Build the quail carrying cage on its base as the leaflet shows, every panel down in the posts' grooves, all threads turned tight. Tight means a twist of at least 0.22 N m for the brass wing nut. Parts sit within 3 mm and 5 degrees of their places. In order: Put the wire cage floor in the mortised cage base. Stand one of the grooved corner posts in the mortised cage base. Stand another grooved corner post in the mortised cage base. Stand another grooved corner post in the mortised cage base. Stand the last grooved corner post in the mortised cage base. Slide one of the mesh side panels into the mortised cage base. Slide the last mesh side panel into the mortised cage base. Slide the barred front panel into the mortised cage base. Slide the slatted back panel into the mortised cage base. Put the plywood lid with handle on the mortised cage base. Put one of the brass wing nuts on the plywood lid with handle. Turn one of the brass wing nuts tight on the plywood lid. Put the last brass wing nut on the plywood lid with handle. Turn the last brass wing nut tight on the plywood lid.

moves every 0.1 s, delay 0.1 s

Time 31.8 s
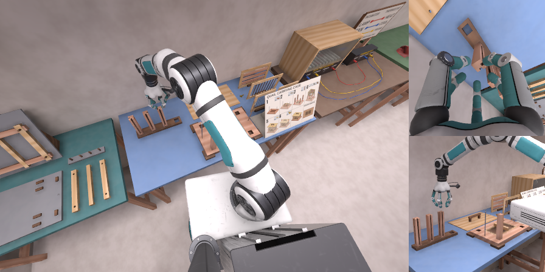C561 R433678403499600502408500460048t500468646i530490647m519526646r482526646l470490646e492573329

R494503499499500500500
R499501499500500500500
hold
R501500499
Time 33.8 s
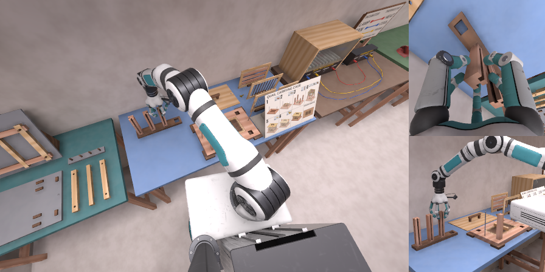C561 R430696403500600500409500460050t500467646i531490647m519526647r481527646l469490647e487586333

Rt500511500i489504500m493490500r507491500l512504500
Rt500505500i494502500m497496500r506492500l505502500
Rt500499500i499500500m500500499r500501500l502501500
Rt500509495i487504493m492488493r506490494l512504493
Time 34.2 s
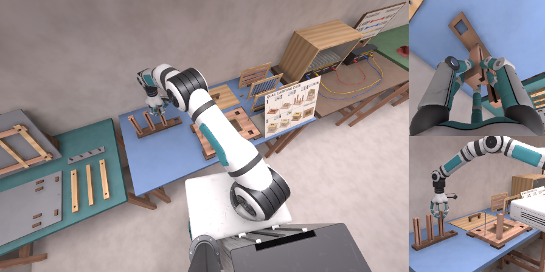C561 R430695403500600500409500460031t500477648i522493648m513519648r487519648l479493648e487586333

Rt500518490i476508485m486479486r512482487l523507486
Rt500524486i469510478m482473479r517475480l530509479
Rt500524486m485474480l530509479
Rt500525485i471505480m489475482r510476483
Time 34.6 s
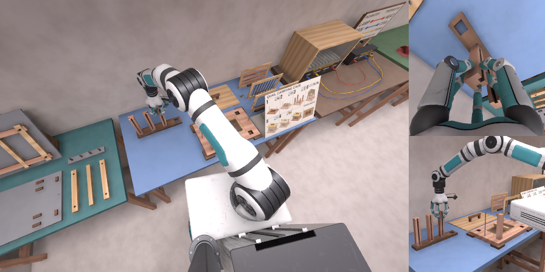C561 R430696403500600500409500460025t500477647i519497646m508517645r492517645l480494646e487586333

Rt500524486i472504481m491475483r508477485
Rm493475484r507476485
hold
R501495499i471504481m494474484r506476485l530509479
R501486499
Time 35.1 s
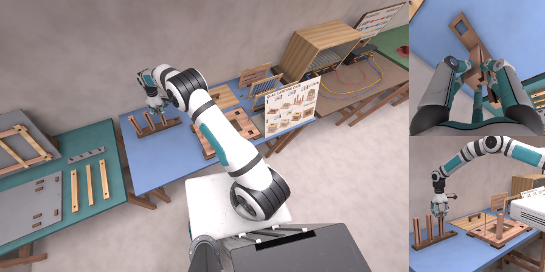C561 R430696403500600500409501460024t500477647i519497645m506517644r492517644l480494646e487586333

R504481499500502500500t500525485i471503481m495474485r505476486l530510479
R508481498500504500500
R520483497499510501500i471503480m496474485r504476486l530510478
R536485495500517501500
